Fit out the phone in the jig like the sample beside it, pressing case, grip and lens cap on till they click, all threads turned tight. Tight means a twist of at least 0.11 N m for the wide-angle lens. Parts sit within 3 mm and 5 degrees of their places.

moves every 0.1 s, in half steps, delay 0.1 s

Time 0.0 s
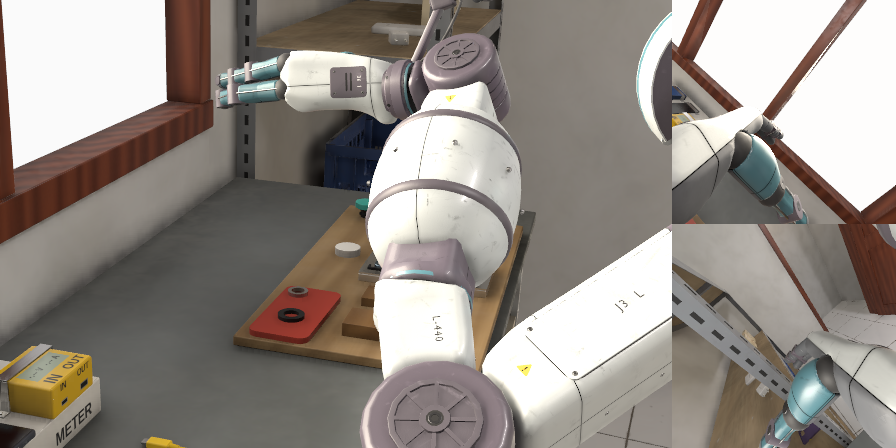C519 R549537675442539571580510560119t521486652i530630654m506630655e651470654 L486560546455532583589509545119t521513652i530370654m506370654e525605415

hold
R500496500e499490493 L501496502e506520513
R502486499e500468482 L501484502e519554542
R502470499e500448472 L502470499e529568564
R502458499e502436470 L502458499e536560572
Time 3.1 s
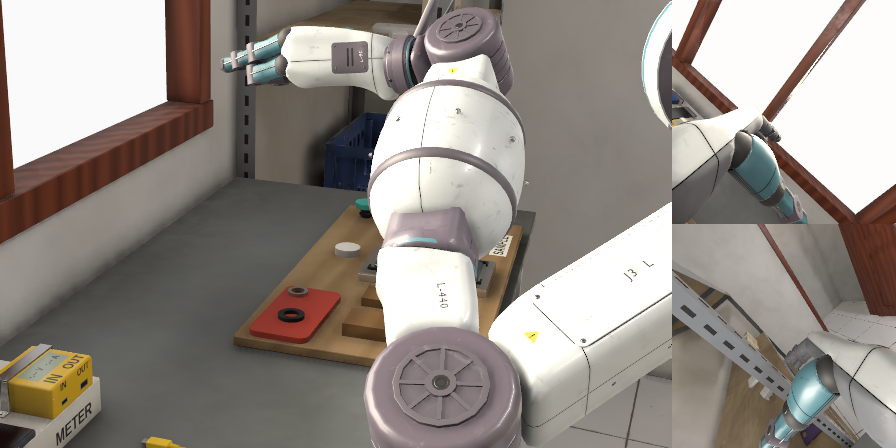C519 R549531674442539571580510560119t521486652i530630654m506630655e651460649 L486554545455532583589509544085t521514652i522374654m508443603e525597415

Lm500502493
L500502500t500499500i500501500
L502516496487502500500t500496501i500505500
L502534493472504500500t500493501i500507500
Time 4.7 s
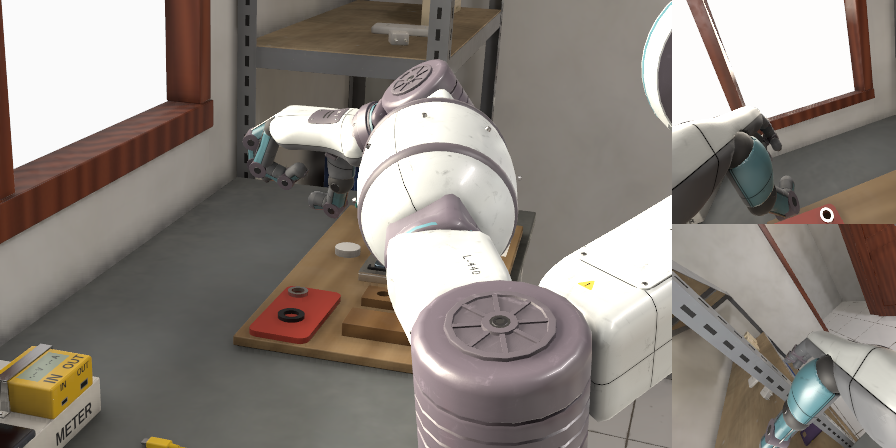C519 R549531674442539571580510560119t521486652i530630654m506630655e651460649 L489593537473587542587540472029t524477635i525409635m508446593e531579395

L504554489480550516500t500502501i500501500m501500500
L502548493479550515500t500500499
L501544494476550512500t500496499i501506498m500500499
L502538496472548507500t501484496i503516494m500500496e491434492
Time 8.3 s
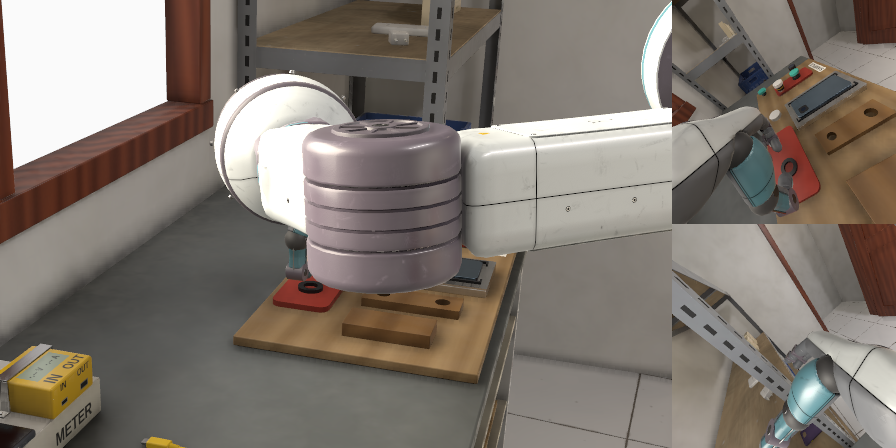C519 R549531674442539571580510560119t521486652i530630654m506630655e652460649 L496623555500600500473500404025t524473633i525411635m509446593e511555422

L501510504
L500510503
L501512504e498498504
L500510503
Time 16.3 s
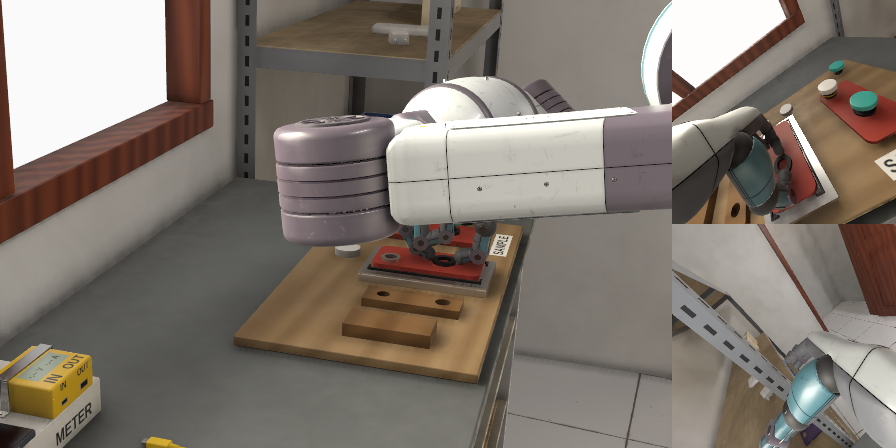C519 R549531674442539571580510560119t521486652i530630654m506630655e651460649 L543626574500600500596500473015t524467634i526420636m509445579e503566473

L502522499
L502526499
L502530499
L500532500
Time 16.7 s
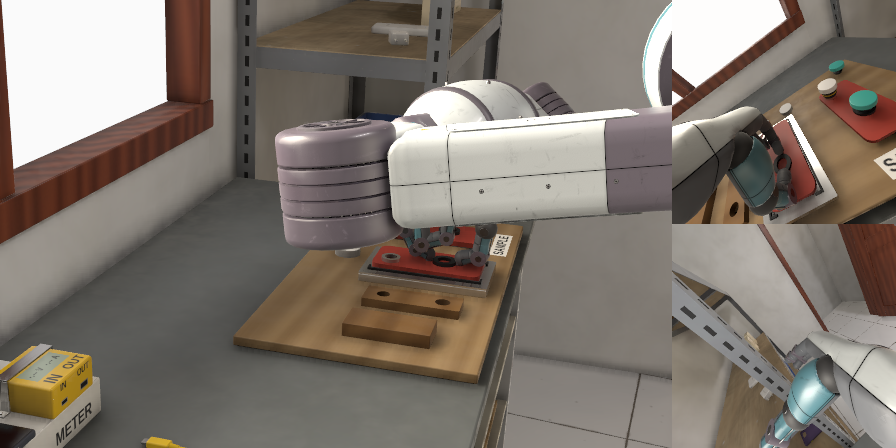C519 R549530674442539571580510560119t521486652i530630654m506630655e651460649 L543627574499600501596501473015t524467633i526419635m509445579e503567473

L500532500
L500532500496500498500
hold
L500532500
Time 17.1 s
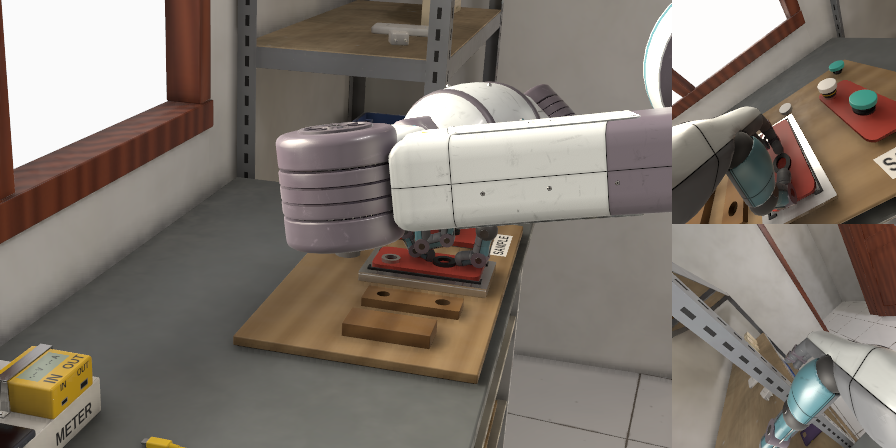C519 R550530674442539571580510560119t521486652i530630654m506630655e651460649 L543627574499600501596501473015t524466632i526418634m509445579e504568473

hold
L500530500i500506500
L500520500499500498500t500499500i500502500
L501506502500500500500t500501500i500500501
L502486509507500505500i500499500e498490504
L506468521516502510500t500502500e498484510
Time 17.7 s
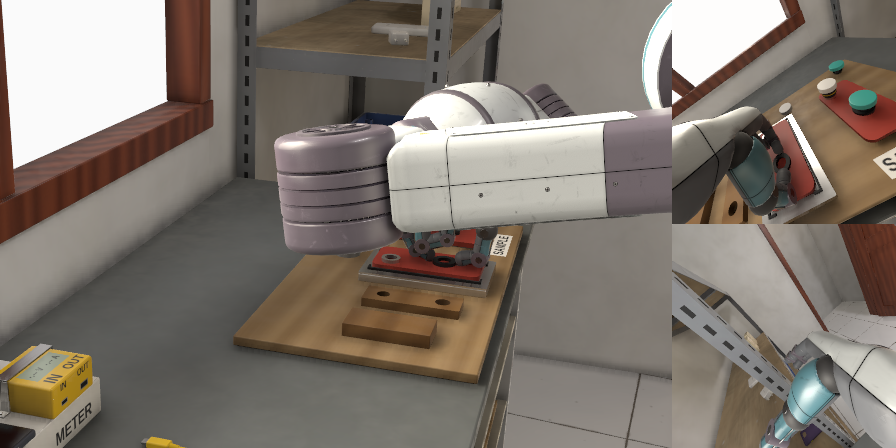C519 R549531674442539571580510560119t521486652i530630654m506630655e652460649 L544626575499600503596502473016t524467632i526418634m509445579e503568473

L516460541531504516500t500502500i500498500e502490522
L524466561542504523500t500504501i499496501m500501505e504508536
L528474581545504523500i499495501m500500507e511516561
L532482596539504520500t500503501m500500507e515518581
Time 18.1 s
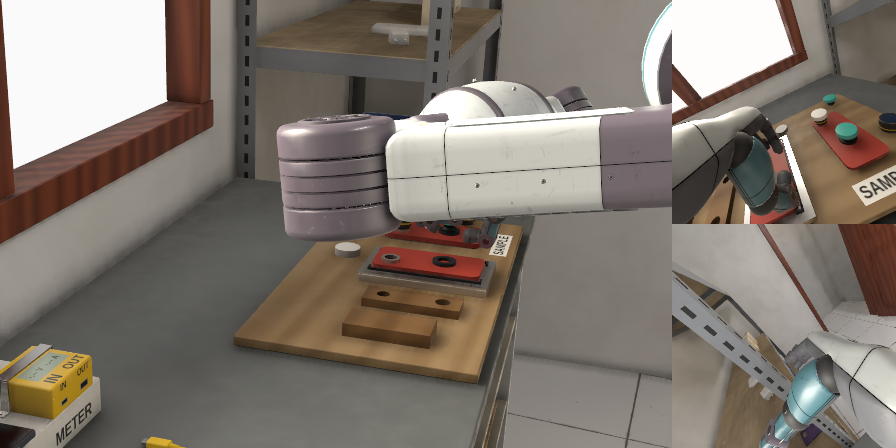C519 R549530674442539571580510560119t521486652i530630654m506630655e652460649 L546619585487596524594520474020t524470633i526414634m509445582e504567477

L531488607524504514500m500500507e524542592
L530492612508502506500m500501506e528538601
L529498614492502496500m500500505e532514608
L527500615480504491500e536492613
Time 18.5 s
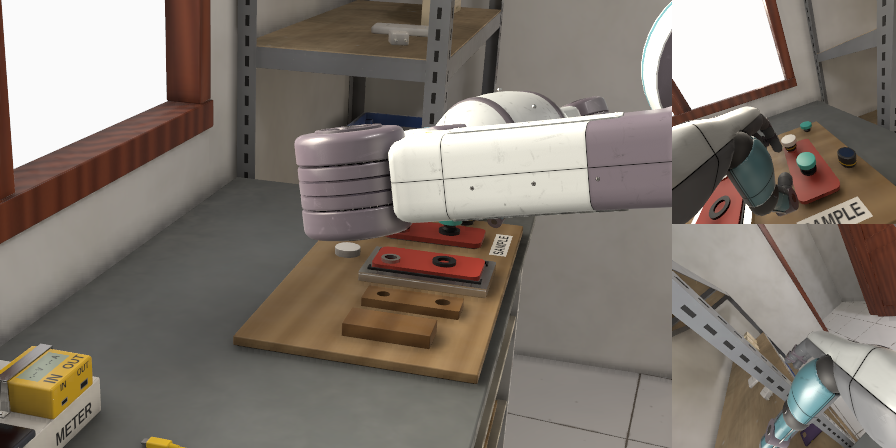C519 R549530674442539571580510560119t521486652i530630654m506630655e651460649 L552616608481591537592530475024t524472633i525412635m509446591e508573496

L523506610465504482500e540490612
L520510600457504479500e546492607
L516514580458504477500e542490589
L511514558466504481500e535496565
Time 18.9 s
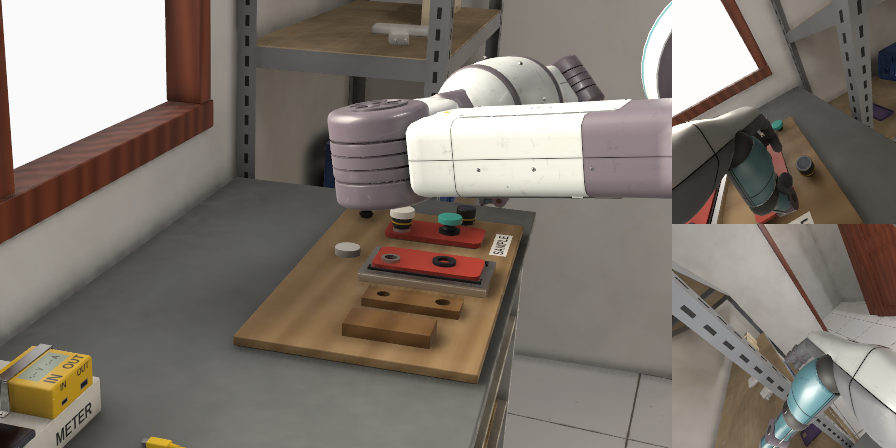C519 R549531674442539571580510559119t521486652i530630654m506630655e651460649 L557619629493599512594510467024t524472633i525412635m509445592e516572519

L506510529481502490500e519502533
Le507500512
L499500498500500500500
hold
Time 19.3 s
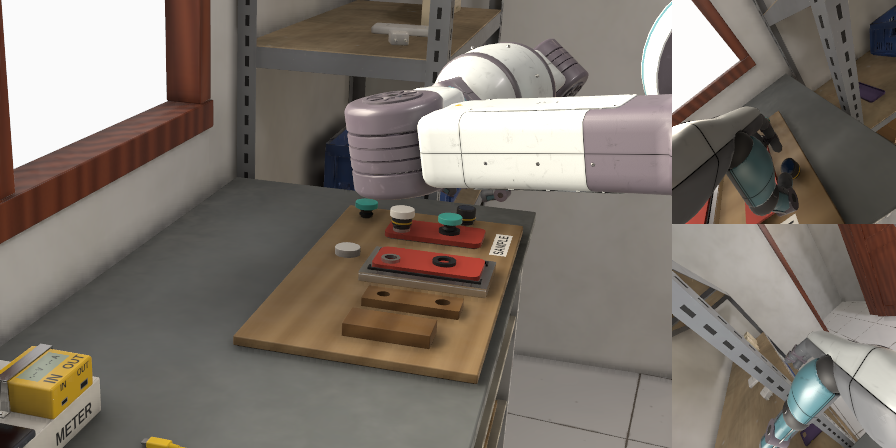C519 R549531674442539571580510560119t521486652i530630654m506630655e651460649 L559620634500600500594500466024t524472633i525412635m509445592e521571528

L500502500t500499500i500501501
L497512500t500498499i500501500
L496524498t500499500i500501500
L496532498
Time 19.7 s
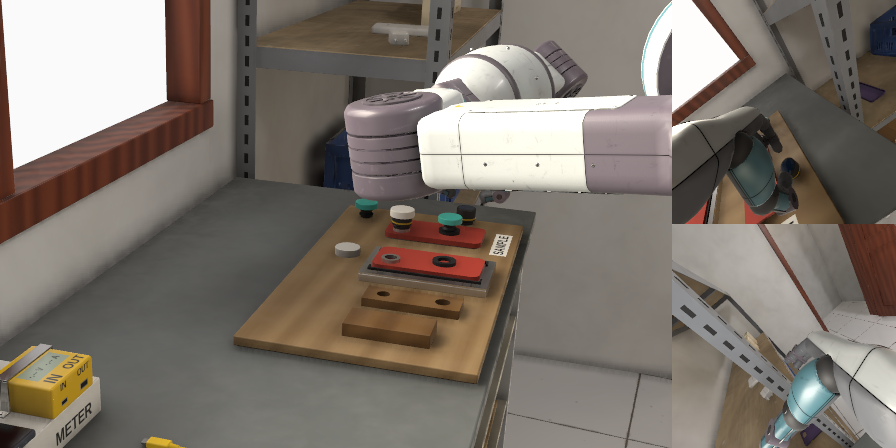C519 R549531674442539571580510560119t521486652i530630654m506630655e652460649 L558622634500600500594500466022t524471633i525412635m509445592e521571528

L498534501
L498528501
L500520500
L500510500
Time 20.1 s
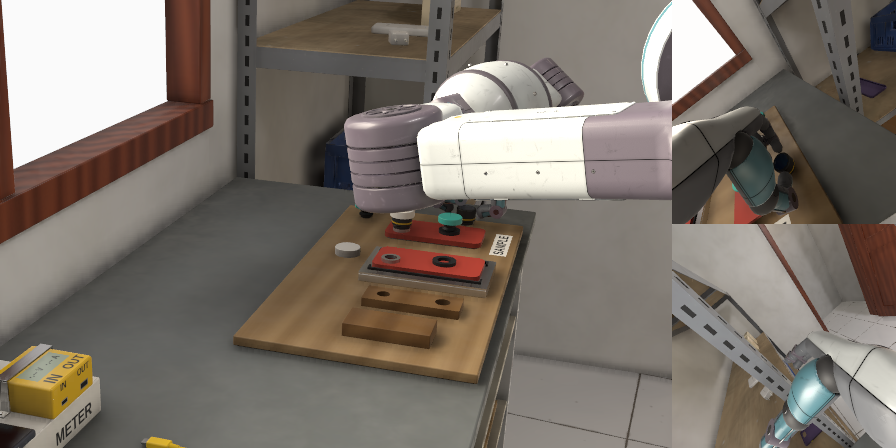C519 R549531674442539571580510560119t521486652i530630654m506630655e652460649 L558628634500600500594500465022t524471633i525413635m509445592e521575527

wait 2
Lt500499500i500501500
Lt500495500i500505500
hold
Li501505500
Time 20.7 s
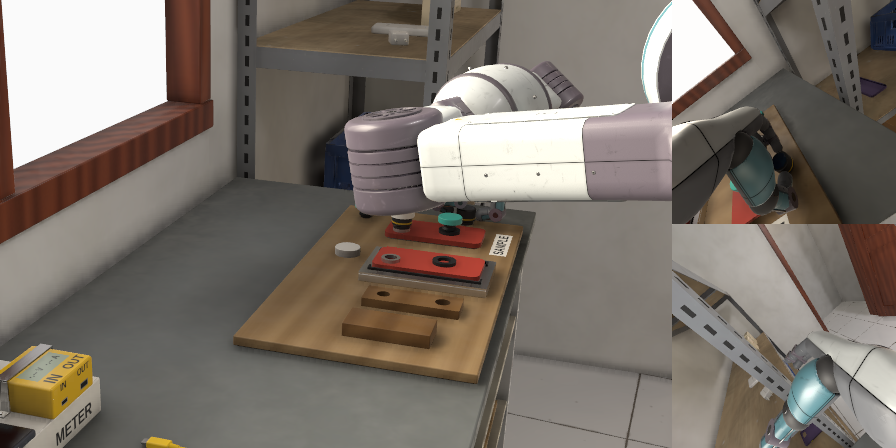C519 R549531674442539571580510560119t521486652i530630654m506630655e652460649 L558629634500600500594500465018t524469633i525416635m509445592e521576527

Lt500498500i501505500
Lt500502500i500501500
Lt500500499i500502499m500500498
Lt500497498i500503498m500501496
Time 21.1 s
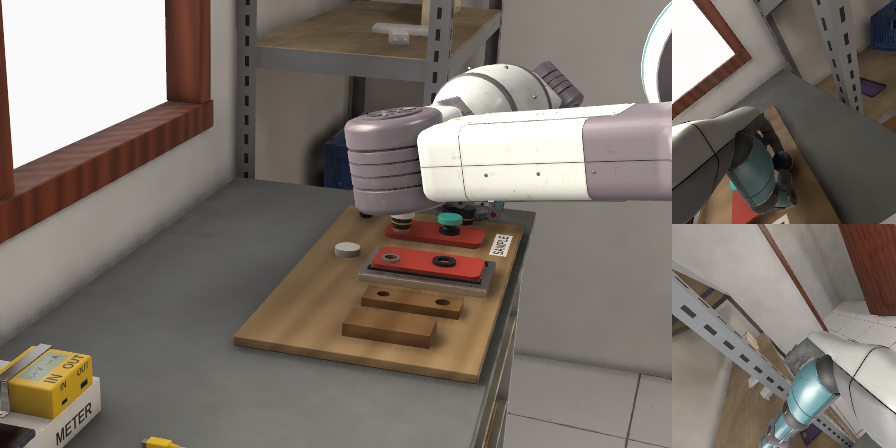C519 R549531674442539571580510560119t521486652i530630654m506630655e652460649 L558629634500600500594500465016t524468634i526419635m509445592e521576527

Lt501495498
Lt501494499i501505499m500500496
Lm500500496
Lt500495499i501506499m500500496
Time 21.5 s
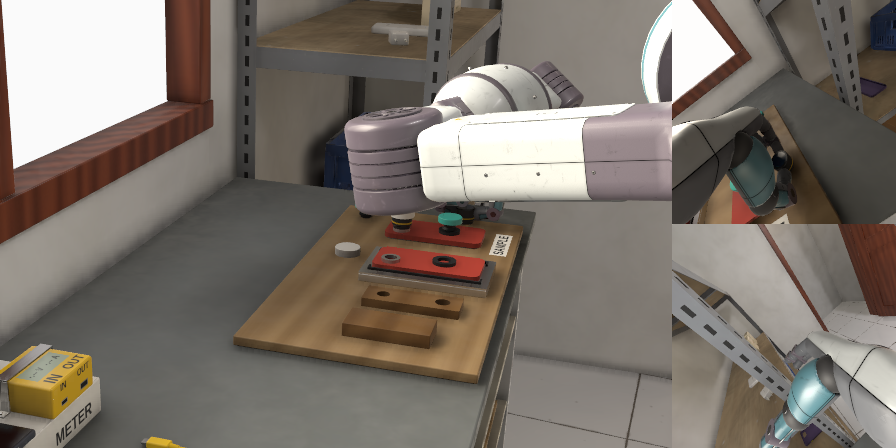C519 R549531674442539571580510560119t521486652i530630654m506630655e652460649 L558629634500600500594500465014t525467633i526419635m509446588e521576527

Lm500500496
Lm500500496
L500492500e497488500
L499482498m500500497
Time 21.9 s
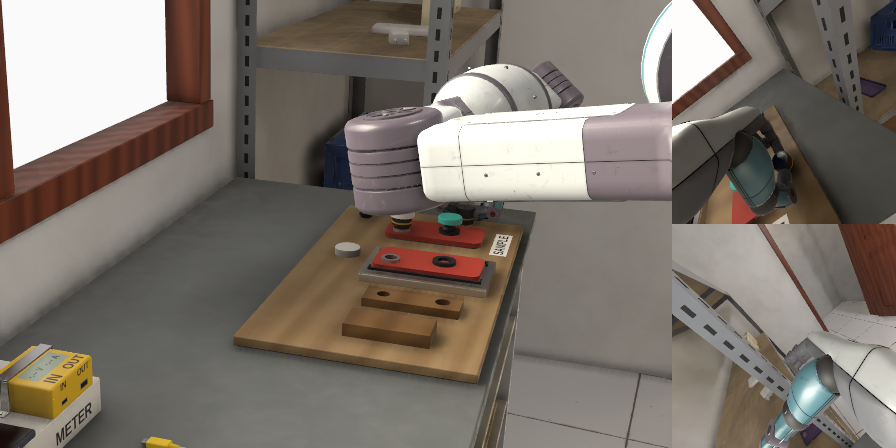C519 R549531674442539571580510560119t521486652i530630654m506630655e652460649 L558629634500600500594500465014t524467633i526419635m509446583e521576527

L494470489500498500500
L487464475500494500500m500499498
L470456447500492500500
L455456423500490500500e458456436
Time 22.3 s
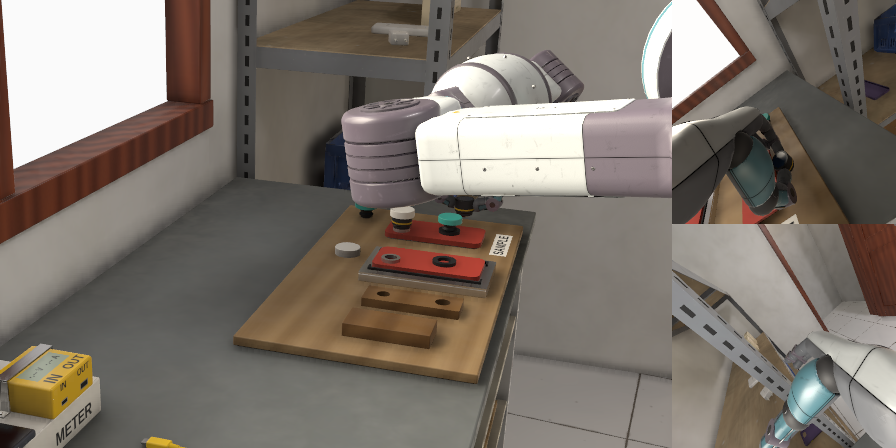C519 R549531675442539571580510560119t521486652i530630654m506630655e651460649 L557624631500600500594500467014t524466633i526419635m509445580e520573526

L444464406500488500500e451434421
L442472400499490498500e455450410
L439482397497490500500e458466398
L438490396497490500500e462446397
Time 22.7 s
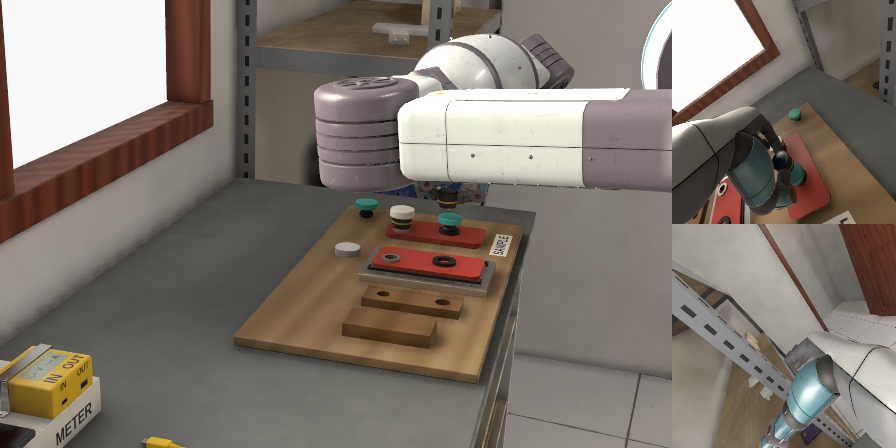C519 R549531674441539571579510560119t521486652i530630654m506630655e652460649 L546616614500600501597500474014t524466633i526419635m509445579e511564509

L438498396497490500500e468418397
L439502395497490500500e474430392
L441508396499488498500e481466389
L443518402499488498500e488498394
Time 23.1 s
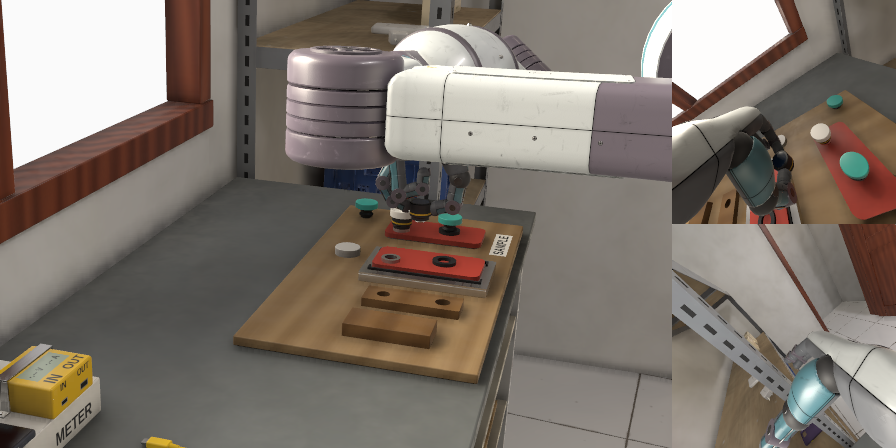C519 R549531674441539571579510560119t521486652i530630654m506630655e652460649 L532615589499600500598501482014t524466633i526419635m509445579e503550481

L452526423499488498500e493510415
L467526447498490501500
L486516473
L496506493
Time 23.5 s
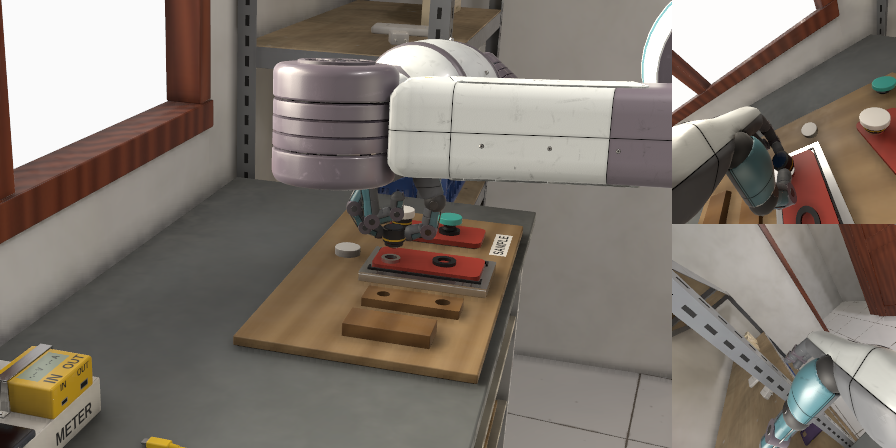C519 R549531674442539571579510560119t521486652i530630654m506630655e652460649 L524619575500600500599500489014t524466633i526419635m509445579e502552469

hold
hold
L500500500
L501502502
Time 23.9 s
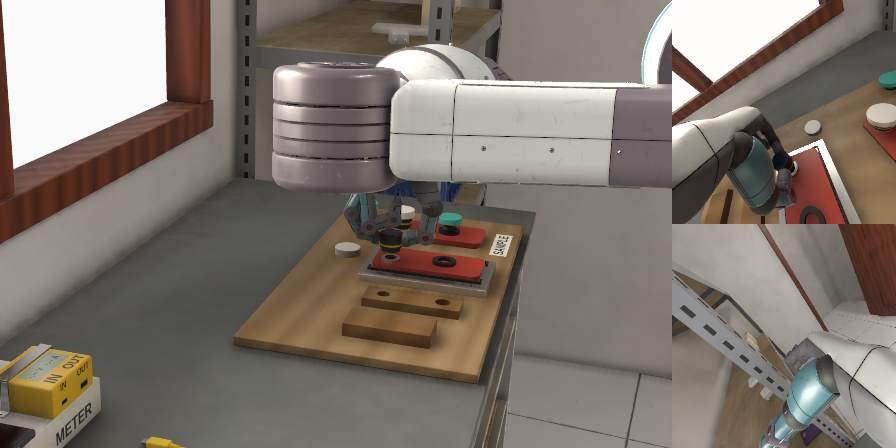C519 R549531674442539571580510560119t521486652i530630654m506630655e651460649 L524620574499600500599500490014t524466633i526419636m509445579e502552468

L501506502502500499500
L501508502
L500508500
L500506500
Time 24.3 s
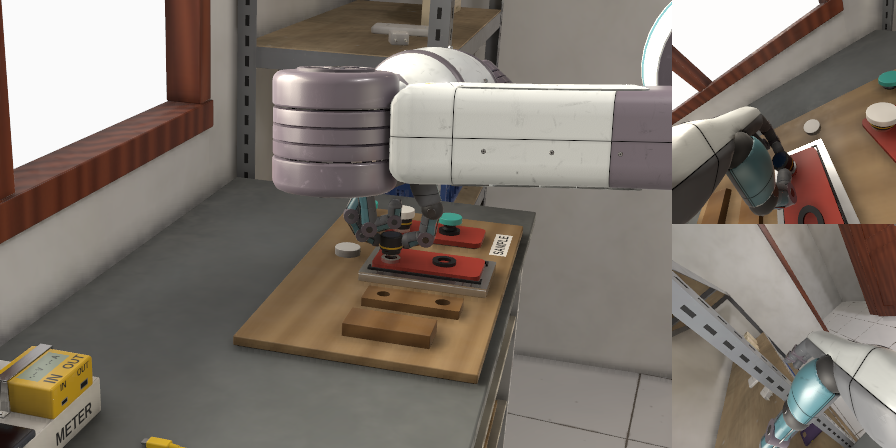C519 R549531674442539571580510560119t521486652i530630654m506630655e651460649 L524621575500600500599500490014t524466633i526419636m509445579e502554468

L500506500
L500506500
L500506500
L500500500
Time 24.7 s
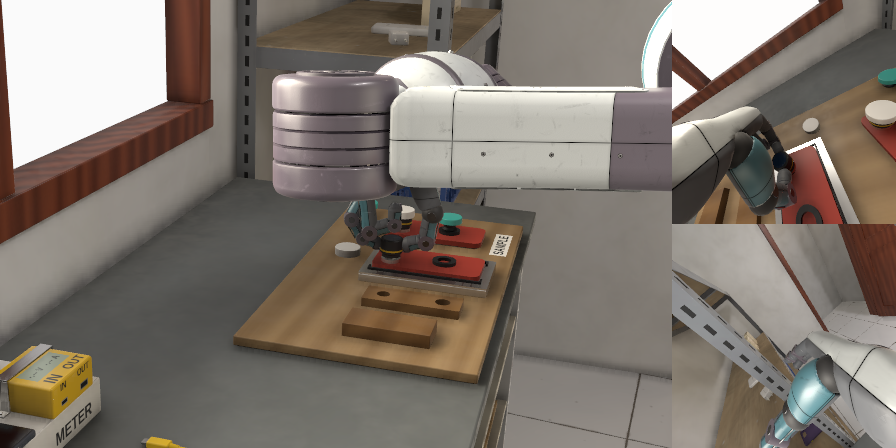C519 R549531674442539571580510560119t521486652i530630654m506630655e651460649 L524622574500600500599500490014t524467634i526420635m509445579e502554468

hold
hold
hold
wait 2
L500500500500510500500t501492497i501508497
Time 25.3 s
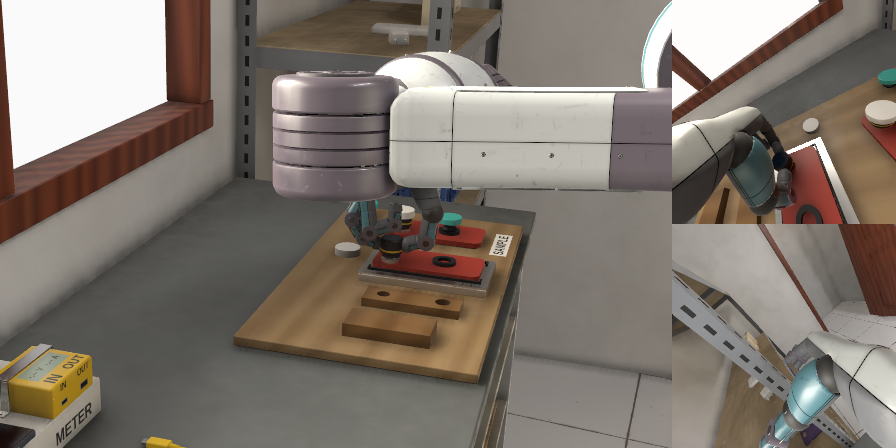C519 R549531674442539571580510560119t521486652i530630654m506630655e651460649 L524622574500600500599500490014t524467634i526420635m509445579e502554468

L498502501500532500500t502489496i502511495
L498502501500554500500
L498502501500570500500t501488495i502512495m500499500
L497502503499576498500t501488496
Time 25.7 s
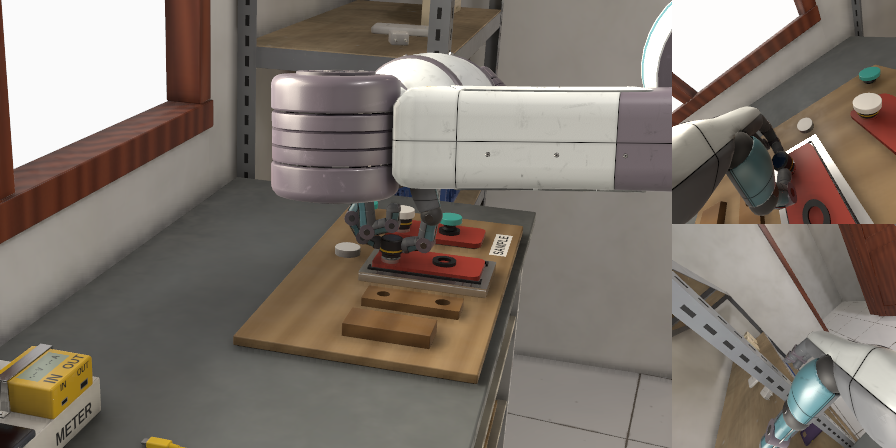C519 R549531674442539571580510560119t521486652i530630654m506630655e651460649 L524623575500600500595500470014t525466633i526420635m509445579e502553462

L497502503500578497500
L498502501502580499500
L498504501502580499500
L500504503500578497500
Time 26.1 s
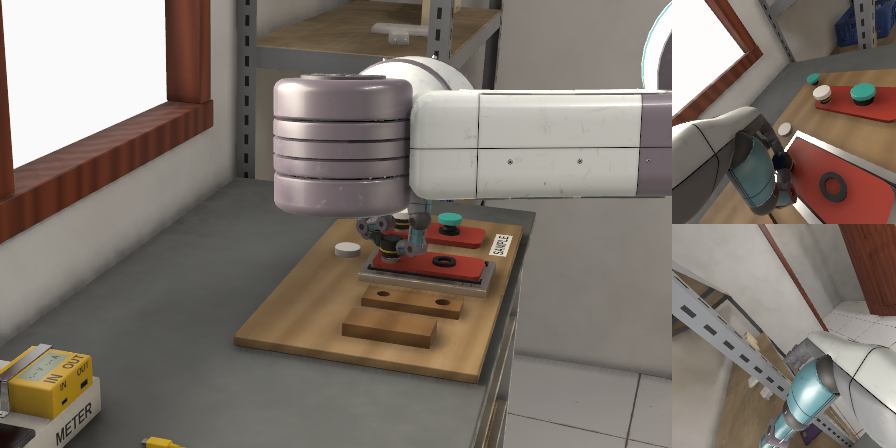C519 R549531674442539571580510560119t521486652i530630654m506630655e652460649 L524623575499600499559500419014t525466633i526420635m509444579e504550443

L500504503500578497500
L501506502500578497500
L501506502500578497500
L501504502500578497500
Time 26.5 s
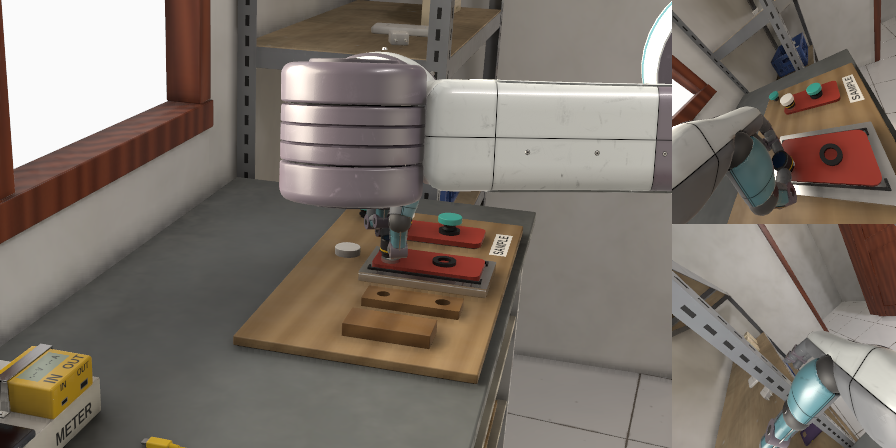C519 R549531674442539571580510560119t521486652i530630654m506630655e651460649 L523623576499600500507500400014t524466633i526420635m509444579e505544440

L501504502499578498500
L501504502499578498500
L501506502499580498500
L503506500499580498500
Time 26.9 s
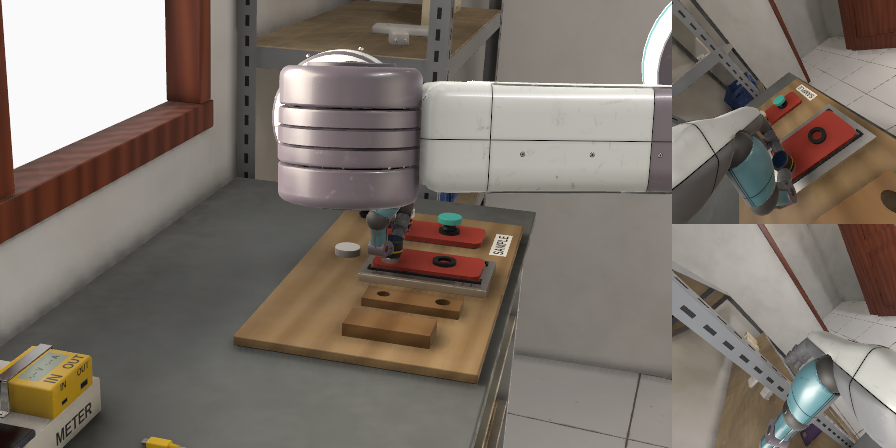C519 R549531674442539571580510560119t521486652i530630654m506630655e651460649 L524623576499600500459500409014t525466633i526420635m509444579e505549443

L503506500499580498500
L504506502496580498500
L503506500496580498500
L503504500497578500500
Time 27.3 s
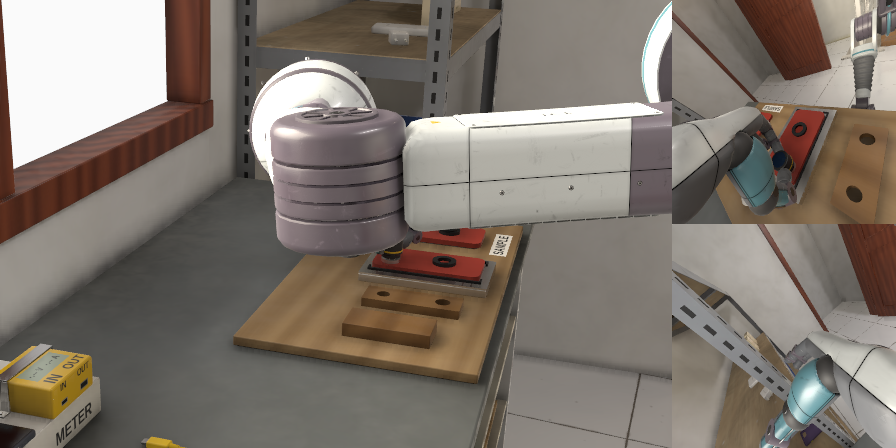C519 R549531674442539571580510560119t521486652i530630654m506630655e651460649 L524623577500600501416500445014t525466633i526420635m509444579e503561454

L504504499498578501500
L504504499497580503500
L503504497496580501500
L503504497496580501500
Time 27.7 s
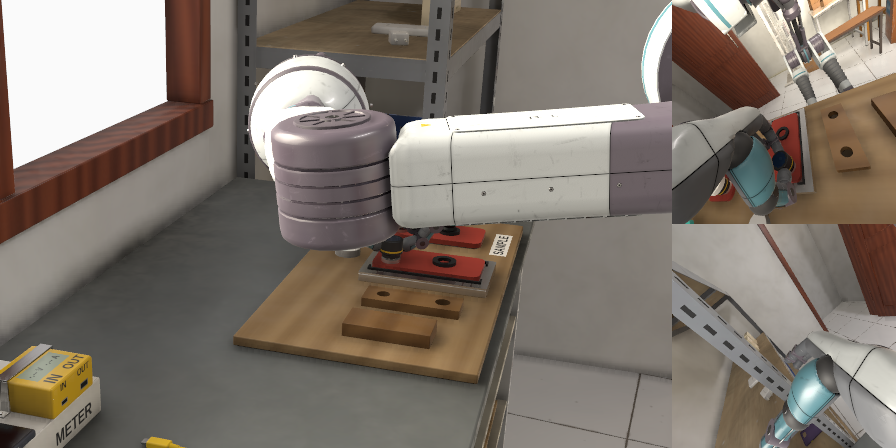C519 R549531674442539571580510560119t521486652i530630654m506630655e651460649 L525623577500600502400500498014t525466633i526420635m509444579e503564470

L503504497497580503500
L503504497497578503500
L502504499497570503500
L500504497497558503500
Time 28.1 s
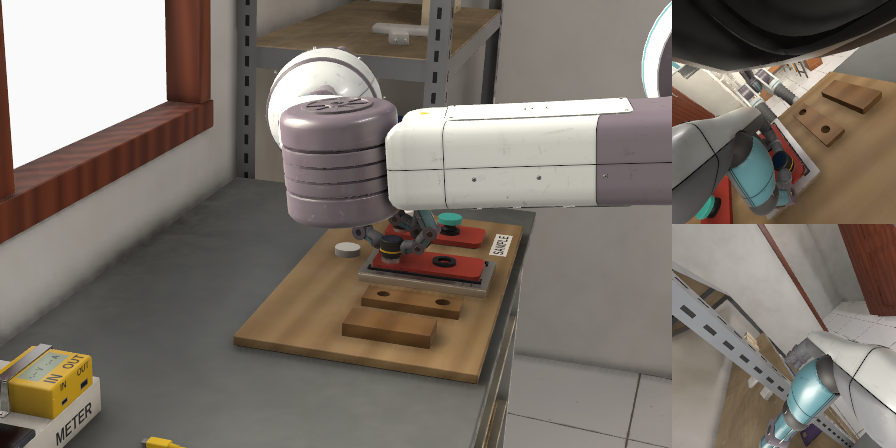C519 R549531674442539571580510560119t521486652i530630654m506630655e651460649 L525623576501600501418500557014t525466633i526420635m509444579e505564487

L500504497497534503500
hold
hold
L500500500500500500500t501492497i502509497
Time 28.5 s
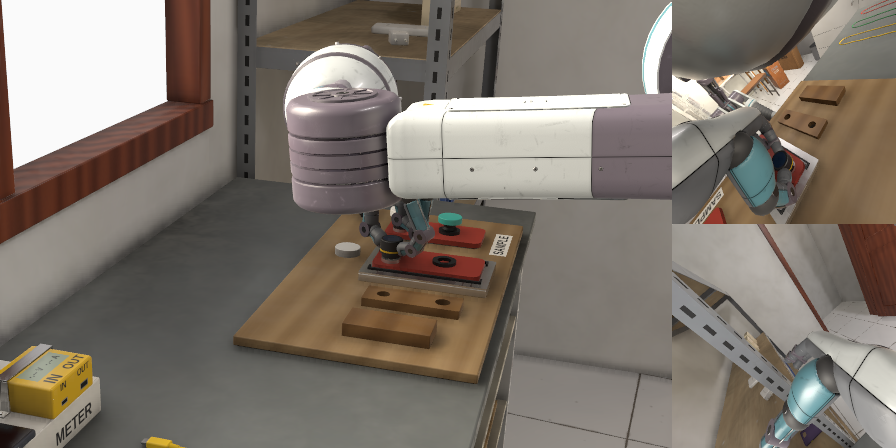C519 R549531674442539571580510560119t521486652i530630654m506630655e651460649 L526623576500600500432500573014t525466633i526420635m509444579e505563490

Lt500498499i500503499
Lt500501500i499500500
Li500499500
Lt500501500
Lt500501500i500499500
Lt500504500i499497500
Lt500506501i499494500m500501504
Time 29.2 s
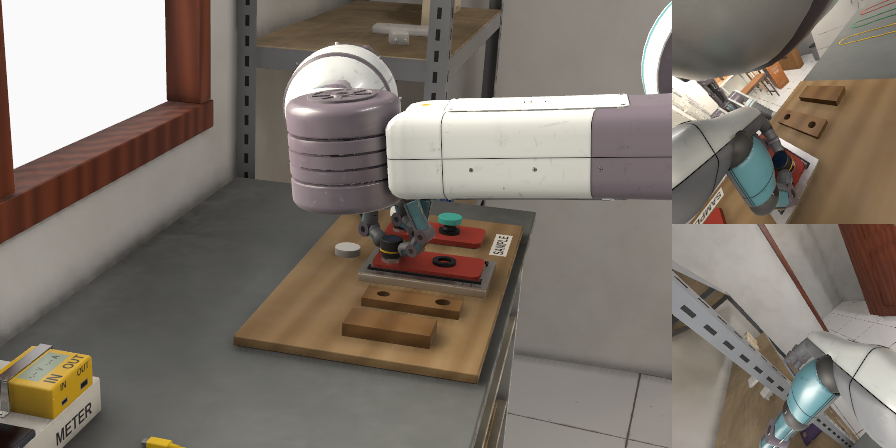C519 R549531674442539571580510560119t521486652i530630654m506630655e651460649 L526623576500600500432500573017t525468634i526418635m509444579e505563490

Lt499504500m500502509
Lt500500499m500502509
Lt500499499m500500507
L499498498m500500505e498486501
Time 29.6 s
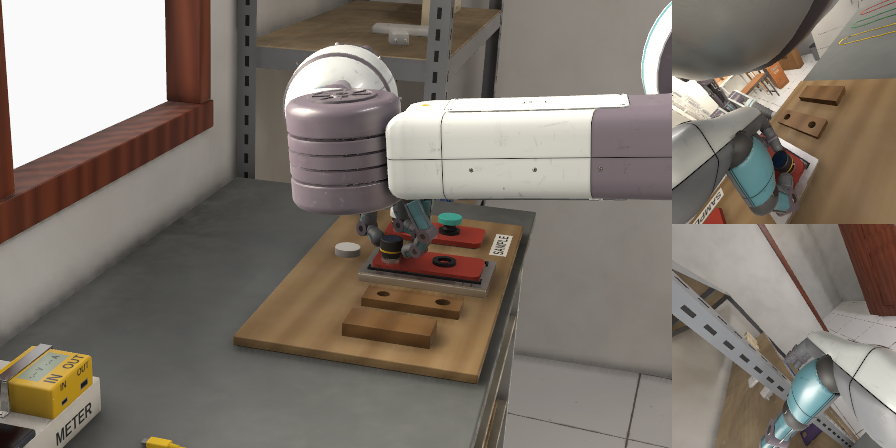C519 R549531674442539571580510560119t521486652i530630654m506630655e651460649 L526623576500600500432500573023t524472633i525412635m509446588e505563490

L497498500500494500500e496468495
L498498501500474500500m500500502e494442489
L498498501500450500500e492448471
L497498500500422500500e490476446
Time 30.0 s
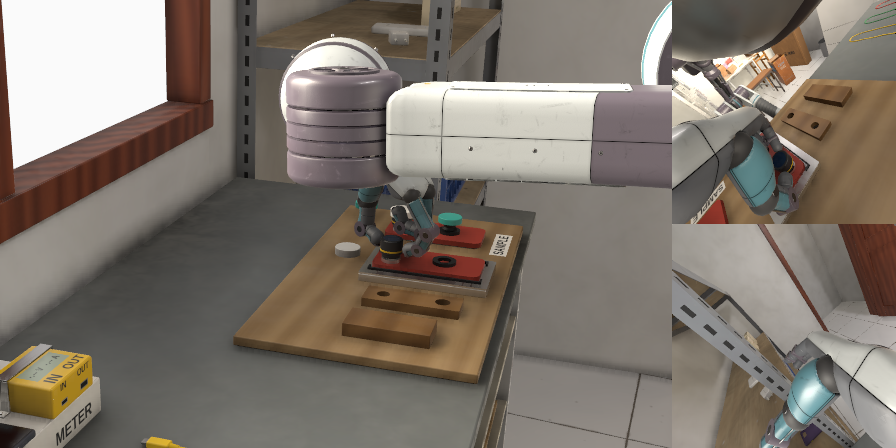C519 R549531674442539571580510560119t521486652i530630654m506630655e651460649 L525623576500600500423500564023t524472633i525412635m509446592e504557490

L497500500502402499500m500500501e489522421
L494500499502394499500
L496502498503392497500e494522389
L496500501504392499500
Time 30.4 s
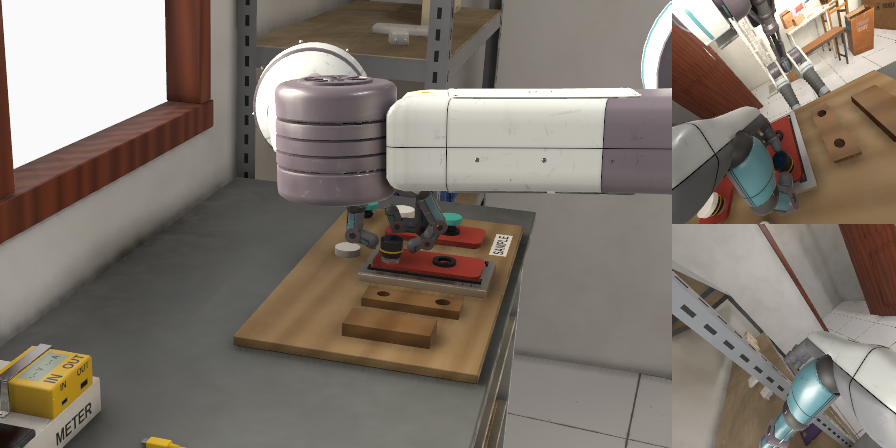C519 R549531674442539571579510560119t521486652i530630654m506630655e652460649 L525623576499600499400499501023t524472633i525412635m509446593e503557475

L497498500504392499500e503492387
L499498498504396499500
L497498497504402499500e509460407
L497500497504414499500
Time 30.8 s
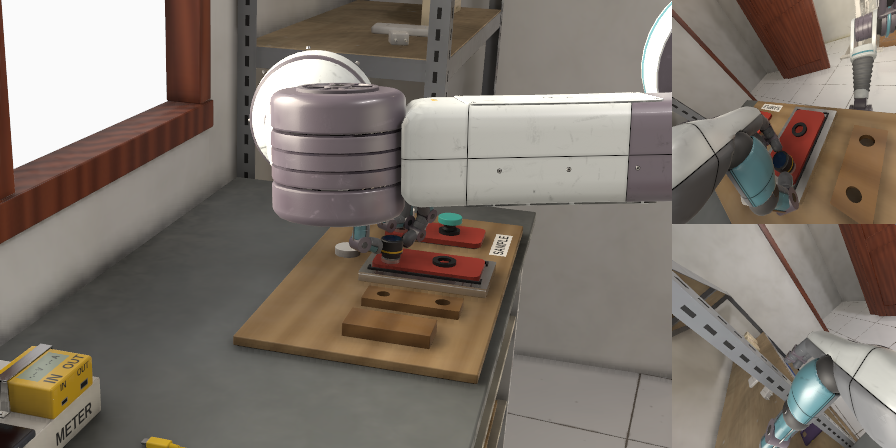C519 R549531674441539571579510560119t521486652i530630654m506630655e652460649 L524623576499600499426498432023t524472633i525412635m509446593e503555454

L499498498504428499500
L502500499504436499500e509432464
L502500499503440500500e510410487
L500498497501444502500
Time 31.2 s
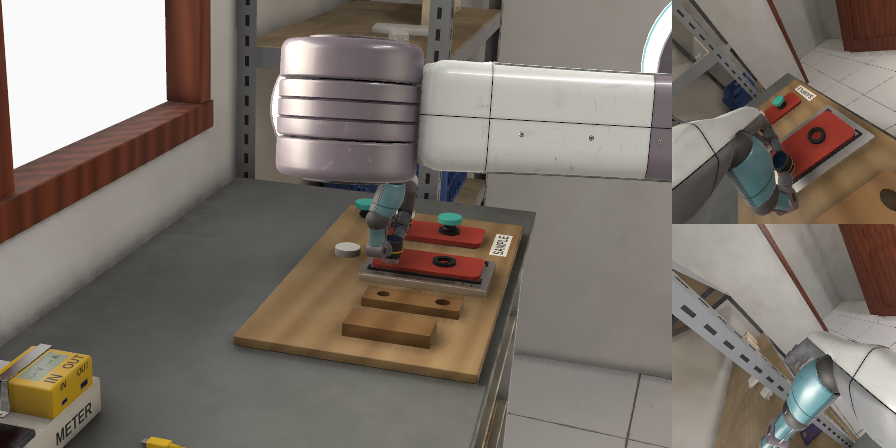C519 R549531674442539571580510560119t521486652i530630654m506630655e652460649 L524623576500600500470500405023t525472633i525412635m509446593e505543443

L502498499500446500500
L500500497502448499500
L500500497501446502500
L500502497501440502500e497522503
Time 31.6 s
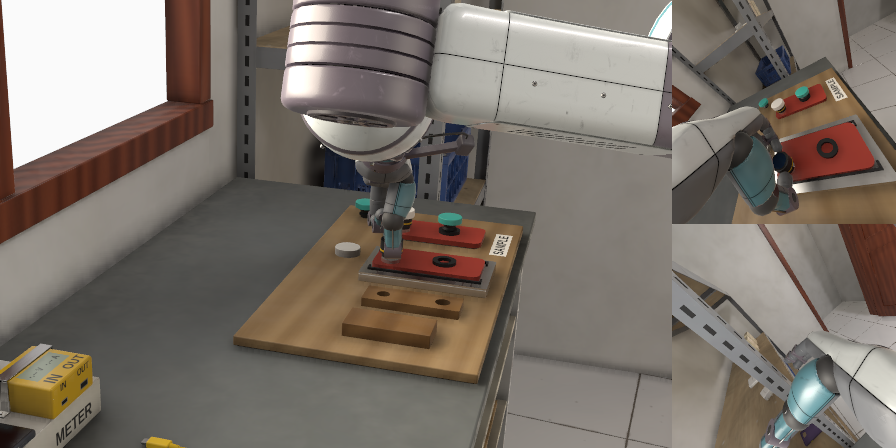C519 R549531674442539571580510560119t521486652i530630654m506630655e651460649 L524622576501600499508499400023t524472633i525412635m509446593e506531443

L502500499501436502500
L502500499501430502500
L500498500501418502500e489536543
L502500499500406500500
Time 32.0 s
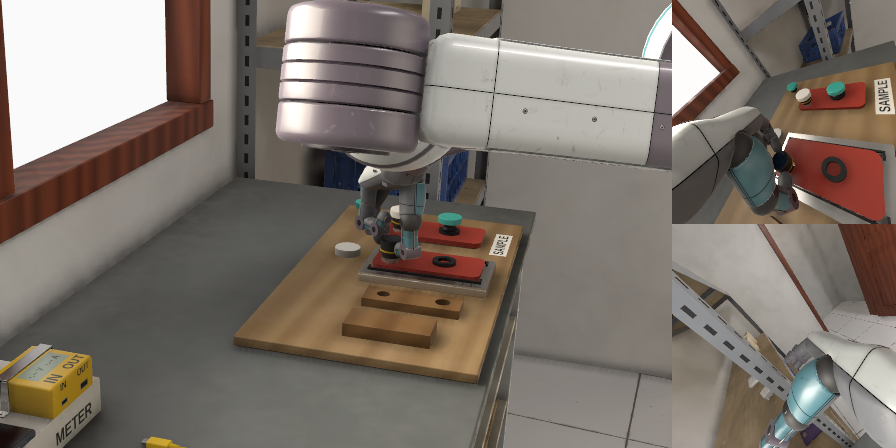C519 R549530674442539571580510560119t521486652i530630654m506630655e652461649 L524622575501600500553500415023t525472633i525412635m509446593e505537444

L503500500498400501500e487522598
L504502499497398503500
L506500501497412503500e495518608
L504502499497434503500
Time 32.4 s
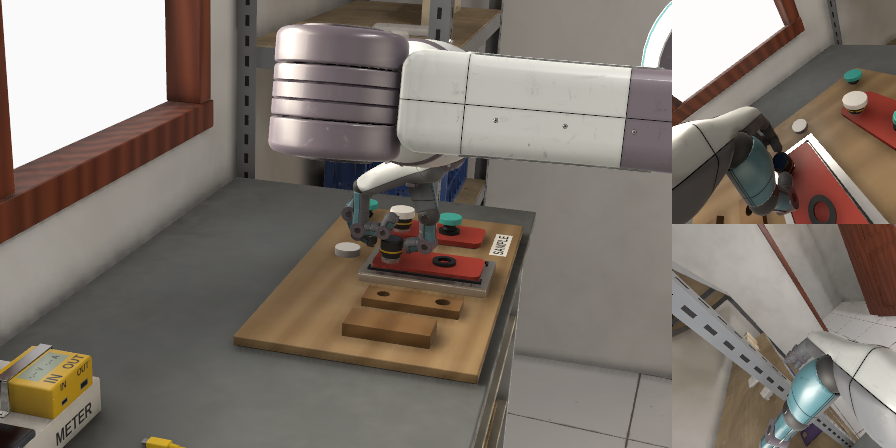C519 R549531675442539571580510560119t521486652i530630654m506630655e651460649 L524622575501600502597499477023t525472633i525412635m509446593e502544465

L502500499497462503500
hold
L502500499
hold
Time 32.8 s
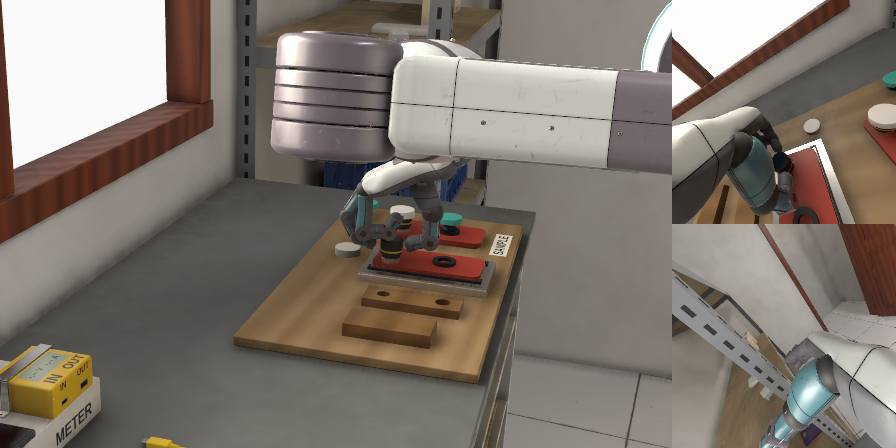C519 R549531674442539571580510560119t521486652i530630654m506630655e651460649 L524622575500600501600500493023t525472633i525412635m509446593e502546471

hold
hold
Lt499496500i500503500
Lt500495500i501505500
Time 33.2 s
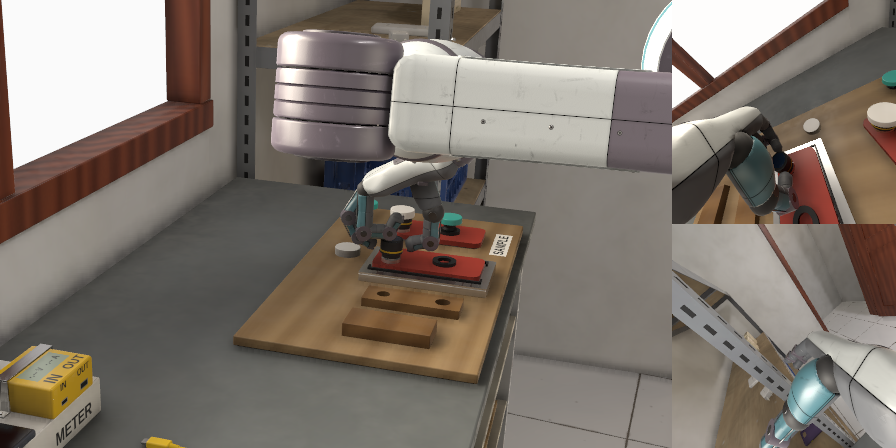C519 R549531674442539571580510560119t521486652i530630654m506630655e651460649 L524622575500600500600500493023t524472633i525412635m509446593e502546471

hold
Li500505500
Lt500503500i500505500
Lt500503500i499500500
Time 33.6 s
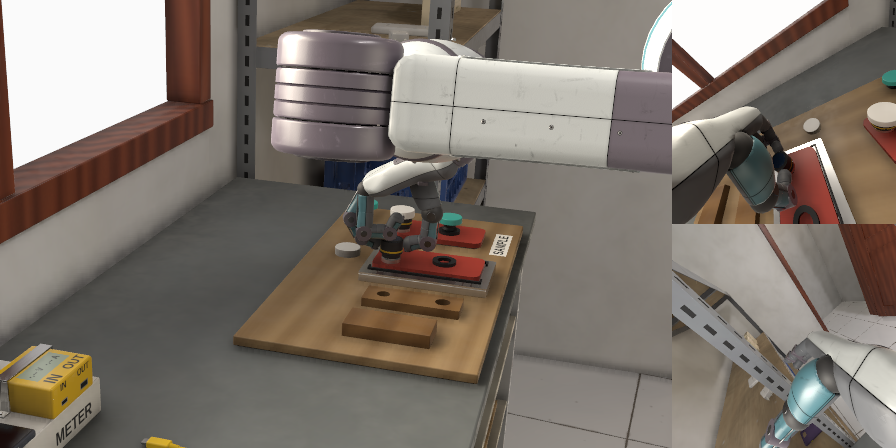C519 R549531674442539571580510560119t521486652i530630654m506630655e651460649 L524622575500600500600500493016t524468633i526418635m509446593e502546471

L500502500t500498499i500503499m500500498
L500504500t500492498i501507497m500501496
Lt501489496i502510495
Lt501491497m500500496
